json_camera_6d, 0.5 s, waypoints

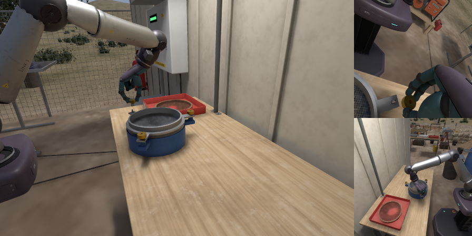R -176 -76 790, 5 92 39, -100 7 -4, 18, tips 15 31 124, 24 64 125, 6 63 125, -10 42 57, -22 41 52. Base. Camera 1162, -4 -92 -39
{"arm": {"position": [-0.176, -0.076, 0.790], "rotation": [0.069, 0.384, -0.921, -0.996, 0.071, -0.045], "gripper": 0.018, "thumb": [0.015, 0.031, 0.124], "index": [0.024, 0.064, 0.125], "middle": [0.006, 0.063, 0.125], "ring": [-0.010, 0.042, 0.057], "little": [-0.022, 0.041, 0.052]}, "base": [0.000, 0.000, 0.000]}

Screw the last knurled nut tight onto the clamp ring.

{"arm": {"position": [-0.174, -0.069, 0.776], "rotation": [0.228, 0.365, -0.903, -0.973, 0.126, -0.194], "gripper": 0.003, "thumb": [0.017, 0.051, 0.117], "index": [0.022, 0.054, 0.121], "middle": [0.006, 0.053, 0.121], "ring": [-0.010, 0.043, 0.056], "little": [-0.021, 0.041, 0.052]}, "base": [0.000, -0.001, 0.000]}
